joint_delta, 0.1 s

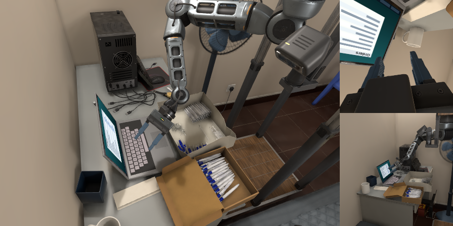R joints 48 86 -133 119 -22 -43 -94, 839 93 183, 76 44 -48, -63 68 -38, 56. Torso joints 443. Camera 945 542 823, -28 -64 -72, -94 32 8

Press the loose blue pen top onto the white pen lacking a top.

R489430522543579280513500
